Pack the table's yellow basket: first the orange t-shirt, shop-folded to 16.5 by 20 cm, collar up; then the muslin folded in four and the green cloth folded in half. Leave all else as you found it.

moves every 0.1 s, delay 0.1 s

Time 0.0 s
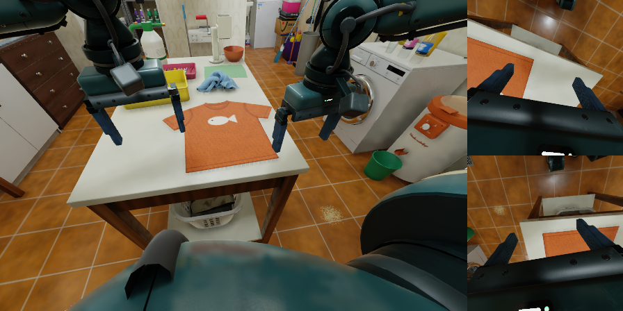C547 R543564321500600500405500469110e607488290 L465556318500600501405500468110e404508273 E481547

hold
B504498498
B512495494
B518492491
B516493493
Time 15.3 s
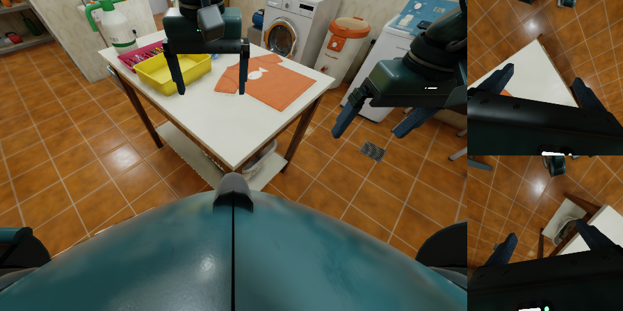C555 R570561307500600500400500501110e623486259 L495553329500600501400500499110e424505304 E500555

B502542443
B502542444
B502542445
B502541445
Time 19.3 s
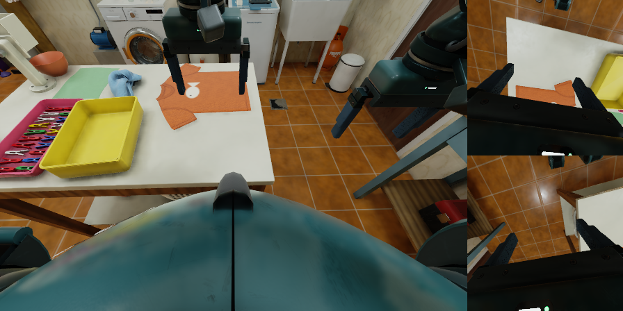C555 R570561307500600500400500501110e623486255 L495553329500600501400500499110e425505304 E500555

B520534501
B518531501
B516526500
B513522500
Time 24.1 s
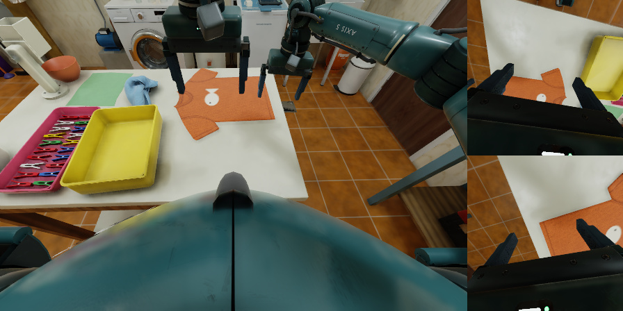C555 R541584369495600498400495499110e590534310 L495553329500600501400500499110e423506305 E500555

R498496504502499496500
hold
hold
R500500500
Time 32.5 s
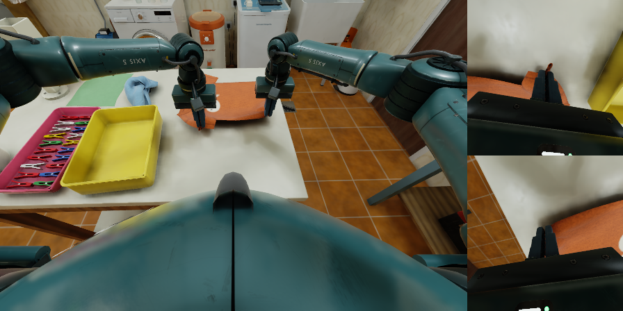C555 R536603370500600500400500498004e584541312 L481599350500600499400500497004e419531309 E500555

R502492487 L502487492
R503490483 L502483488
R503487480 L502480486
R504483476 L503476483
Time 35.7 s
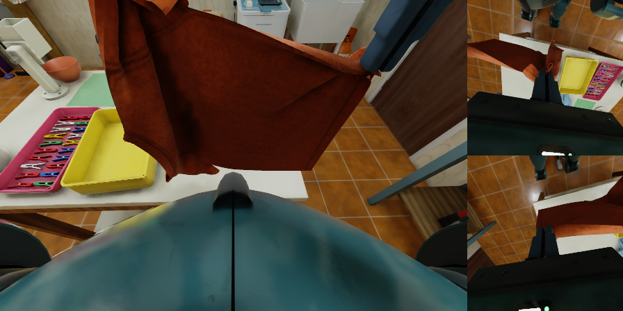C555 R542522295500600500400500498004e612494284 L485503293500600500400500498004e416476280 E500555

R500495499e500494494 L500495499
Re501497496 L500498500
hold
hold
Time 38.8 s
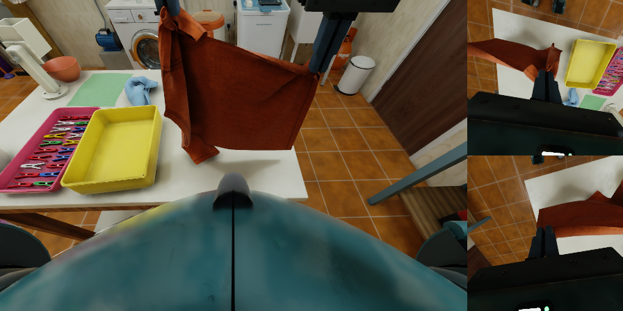C555 R541539325500600499400500497004e607503294 L485520324500600499400500498004e420486292 E500555

R499526533e492509510 L499525533
R499525529 L500524530
R499522524 L500522525
R500517517 L500517518501500500500
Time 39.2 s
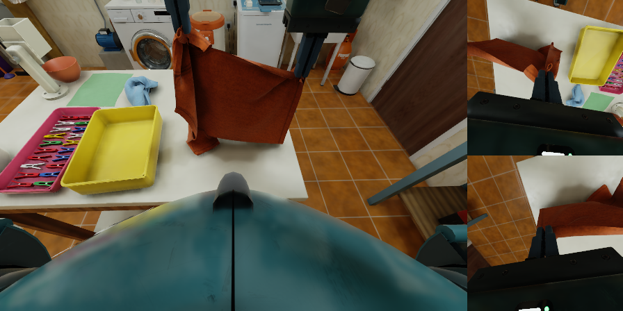C555 R541549338500600500400500498004e603507299 L485530337500600499400500498004e422492298 E500555

R500512511 L499511511
R500505505 L500505505
L500502502
R500499500 L500500500
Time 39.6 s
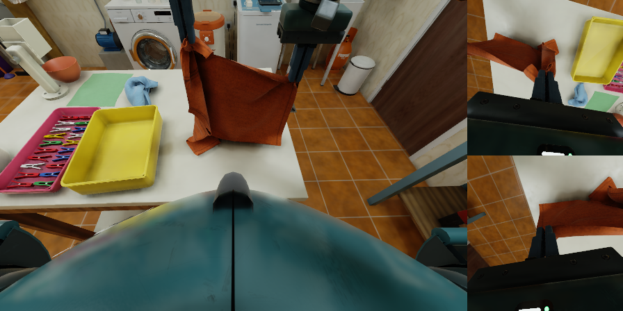C555 R541555344500600500400500498004e602510301 L485536343500600500400500498004e424495300 E500555

R500500500
hold
hold
hold
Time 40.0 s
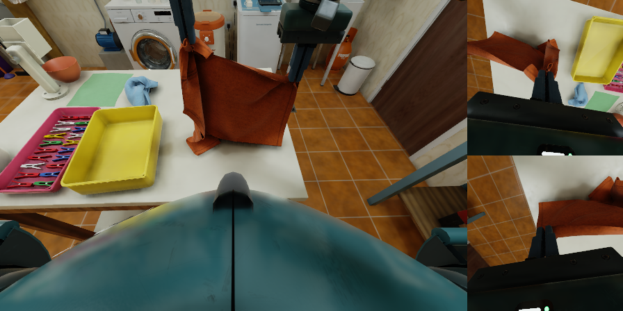C555 R541555344500600500400500498004e602510301 L485536343500600500400500498004e424495300 E500555

hold
hold
hold
hold
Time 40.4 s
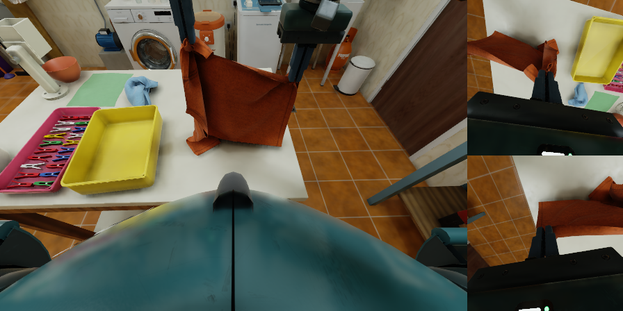C555 R541555344500600500400500498004e602510301 L485536343500600500400500498004e424495300 E500555

hold
hold
hold
hold
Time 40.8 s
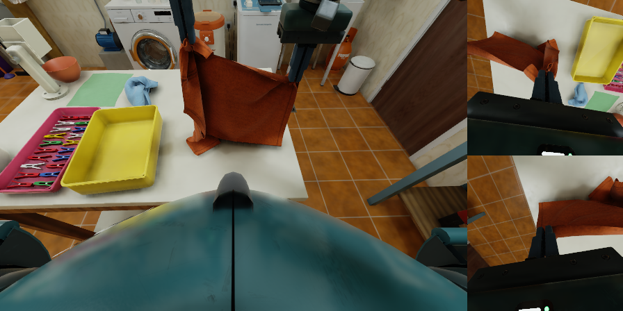C555 R541555344500600500400500498004e602510301 L485536343500600500400500498004e424495300 E500555

hold
hold
R500496500 L500498500
R500492500 L500494500
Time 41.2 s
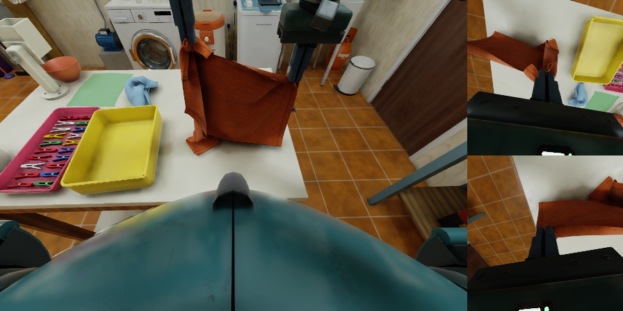C555 R541554344500600500400500498004e602510301 L485536343500600500400500498004e424495300 E500555

R499485500 L499490499500501500500
R499480499500501500500 L498486499
R498474497500502500500 L497482498500502500500
R497470495500502500500 L497479496500502500500e503489494
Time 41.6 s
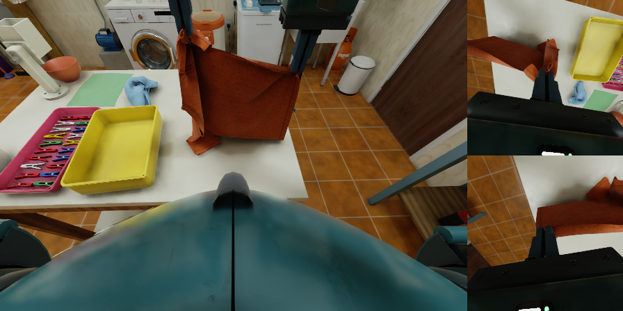C555 R540548344500600500400500499004e601508300 L484531343500600500400500499004e424494300 E500555

R496466492500502500500 L495477494500502500500
R495465489500502500500 L494475493500502500500
R493466487499502500500e493479493 L492476493500503500500e499487490
R493468486499503500500e492473489 L492478492e498484487
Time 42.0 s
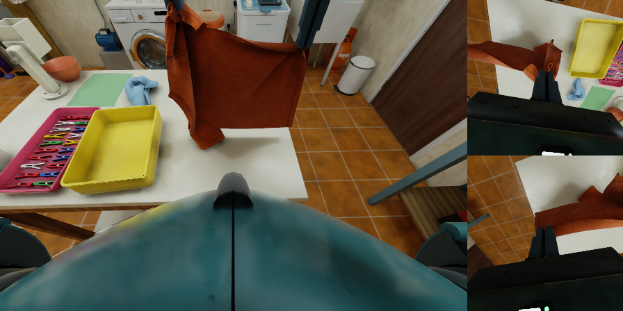C555 R538533340500600500400500502004e598502299 L482521340500600500400500502004e425490297 E500555

R492471484e493476489 L491481490500502500500e496486487
R492474483500502500500e494478489 L490483489500502500500e495488487
R491477483500503500500e494479488 L490485488500503500500e494488486
R491479481500503500500e494481489 L490486487500503500500e492490486
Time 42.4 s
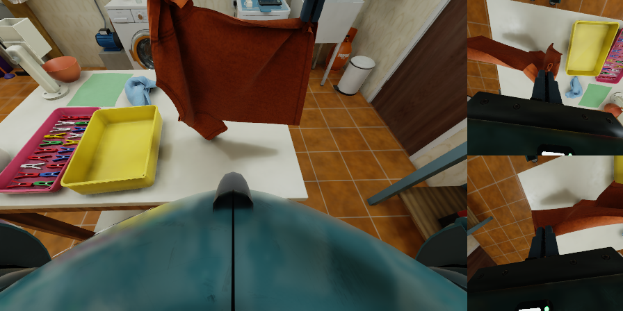C555 R535522333500600500400500505004e595492295 L478514337500600500400500506004e423484292 E500555

R489481477500503500500 L489488483500504500500e489490485
R488482473500504500500 L488489480500504500500e487490482
R487483469500504500500 L486489476500504500500e484492481
R485484465500503500500 L485490472499504500500e482496482
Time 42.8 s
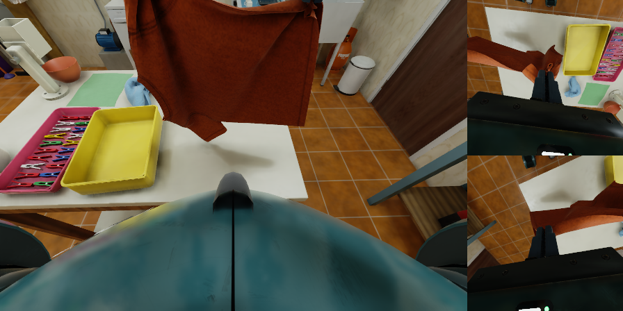C555 R531514323500600500401500511004e594485290 L474509329500600500401500511004e419480285 E500555

R483485461499503500500 L484491468499504500500
R482486458499504500500 L484492466500504500500
R483489458499504500500 L484493466500504500500
R484491460500503500500e494485486 L484495467500503500500
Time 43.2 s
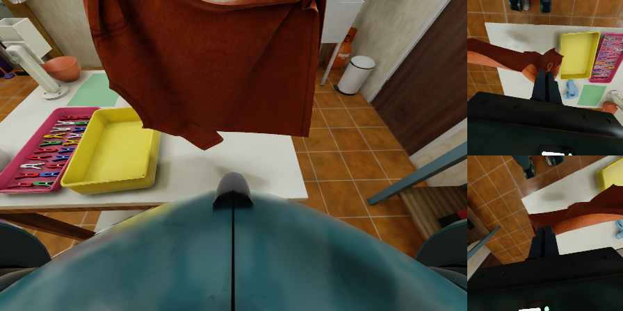C555 R524508307500600500401500516004e592480286 L467505316500600500401500516004e410479277 E500555

R486494466500502500500e494486487 L487497472499503500500
R488496472500502500500e494489490 L489498477
R491498480499502500500e496494494 L493499483499502500500
R495498487 L495500489
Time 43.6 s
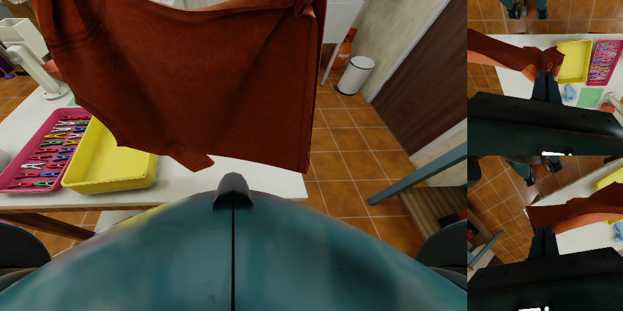C555 R519506294500600500402500519004e589474281 L462504306500600500402500519004e403480271 E500555

R497499494 L497500495500501500500
R499500498
hold
hold
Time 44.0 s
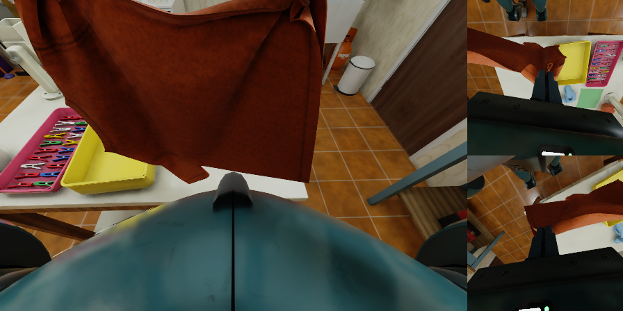C555 R517506291500600500402500520004e588473280 L460504303500600500402500521004e401481269 E500555

hold
hold
hold
hold
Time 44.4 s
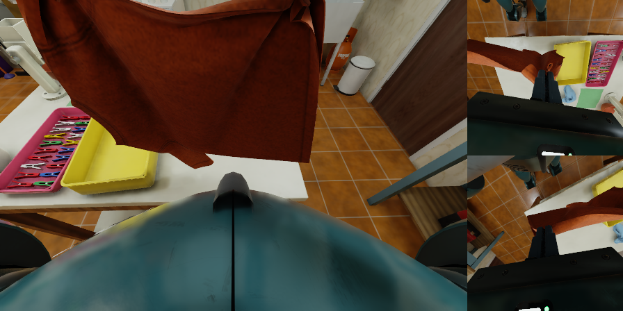C555 R517506291500600500402500520004e588473280 L460504303500600500402500521004e401481269 E500555

hold
hold
hold
hold
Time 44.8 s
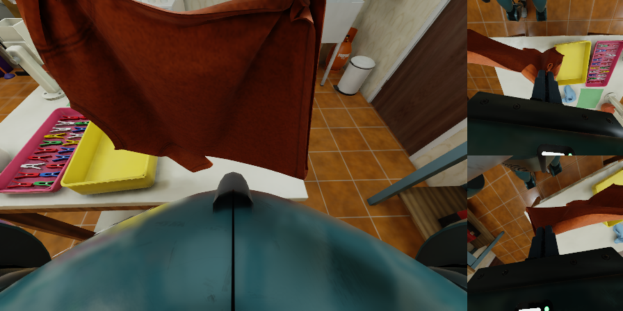C555 R517506291500600500402500520004e588473280 L460504303500600500402500521004e401481269 E500555

hold
hold
hold
hold
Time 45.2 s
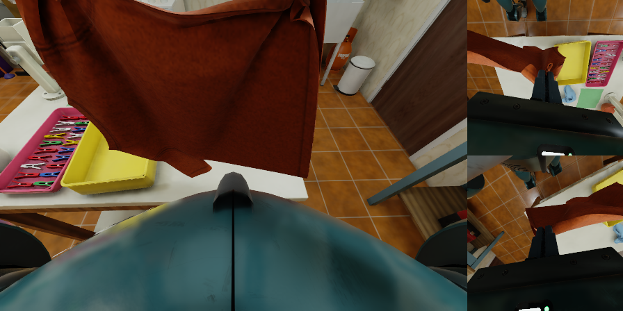C555 R517506291500600500402500520004e588473280 L460504303500600500402500521004e401481269 E500555

hold
hold
hold
hold
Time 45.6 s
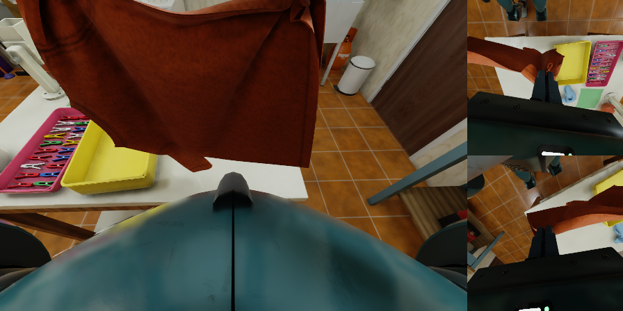C555 R517506291500600500402500520004e588473280 L460504303500600500402500521004e401481269 E500555

hold
hold
hold
hold
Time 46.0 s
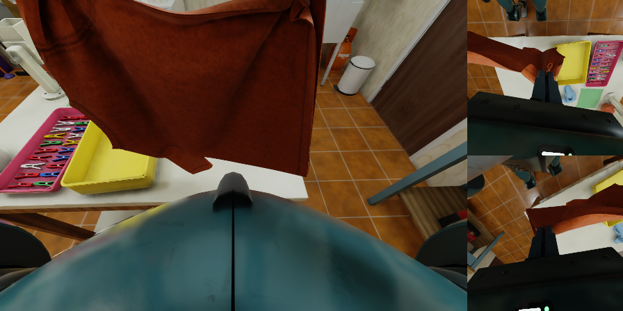C555 R517506291500600500402500520004e588473280 L460504303500600500402500521004e401481269 E500555

hold
hold
hold
hold
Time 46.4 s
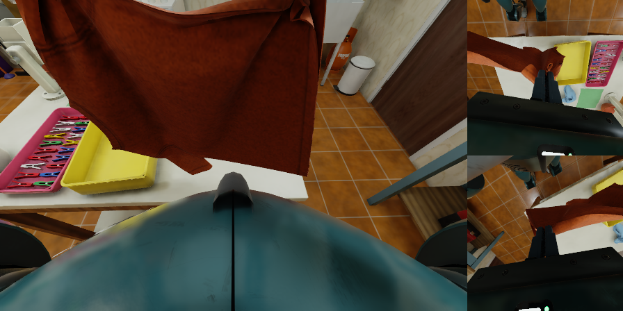C555 R517506291500600500402500520004e588473280 L460504303500600500402500521004e401481269 E500555

hold
hold
hold
hold
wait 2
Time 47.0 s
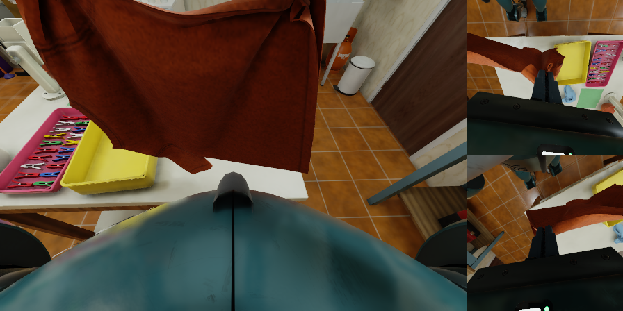C555 R517506291500600500402500520004e588473280 L460504303500600500402500521004e401481269 E500555

hold
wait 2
R500502501 L501502501
R500504502 L501505502
R501504502 L501510503e499501500
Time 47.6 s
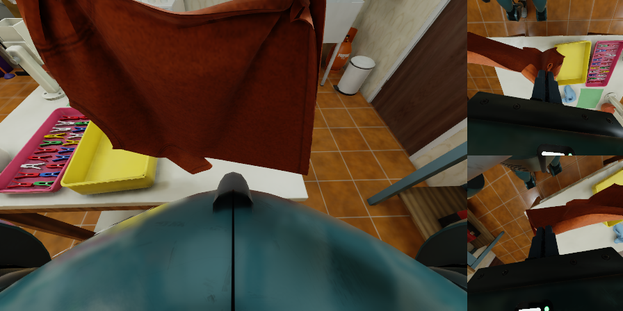C555 R517506291500600500402500520004e588473280 L461504303500600500402500521004e401481269 E500555

L501513505
R500501500 L501509503
hold
hold
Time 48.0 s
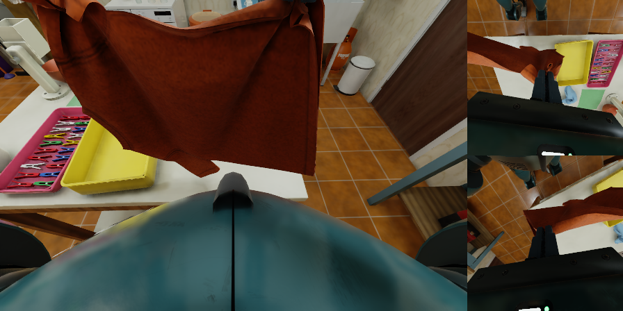C555 R517507291500600500402500520004e589474280 L461508304500600500402500521004e400482270 E500555

hold
hold
hold
hold
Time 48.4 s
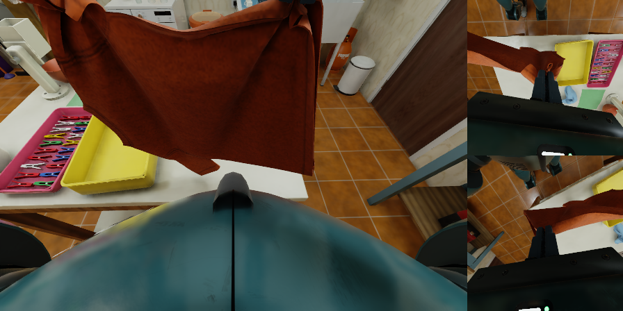C555 R517507291500600500402500520004e589474280 L461508304500600500402500521004e400482270 E500555

hold
hold
hold
hold
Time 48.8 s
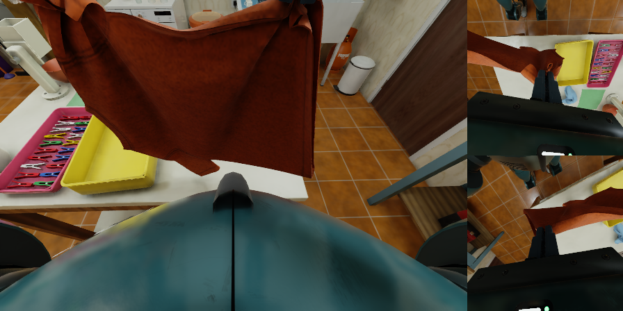C555 R517507291500600500402500520004e589474280 L461508304500600500402500521004e400482270 E500555

hold
hold
hold
hold
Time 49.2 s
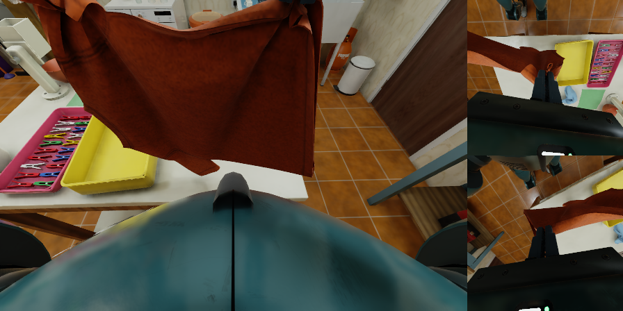C555 R517507291500600500402500520004e589474280 L461508304500600500402500521004e400482270 E500555

R501502502 L500501502
R501504505 L500502505
R502508509 L501503509
R502511513 L502505511
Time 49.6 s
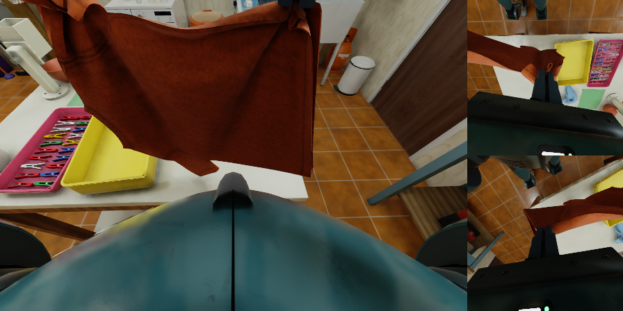C555 R517508292500600500402500520004e589474281 L461508305500600500402500521004e400482270 E500555

R503515516501500501500 L502509514
R504519517 L502512516501500500500
R504523518e506509507 L503518517
R503526517500501500500e504509507 L503524517e501505508
